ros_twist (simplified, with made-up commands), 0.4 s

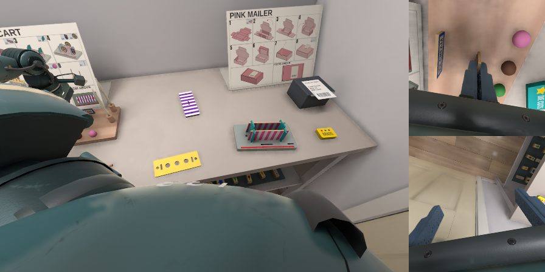R 331 -336 1143, 0 0 -100, 30 95 0, 110. L 208 632 852, 0 0 -100, -74 -67 0, 3. Base. Head 31 53. Camera 93 38 1278, 52 31 -80, 51 -86 0

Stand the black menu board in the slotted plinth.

right_twist: {linear: {x: 0.000, y: 0.000, z: 0.000}, angular: {x: 0.00, y: 0.00, z: 0.00}}
right_gripper: {position: 0.110}
left_twist: {linear: {x: 0.004, y: -0.009, z: 0.131}, angular: {x: 0.00, y: 0.00, z: 0.00}}
left_gripper: {position: 0.000}
cmd_vel: {linear: {x: 0.000, y: 0.000}, angular: {z: 0.000}}
head: {pan: 0.00, tilt: 0.00}
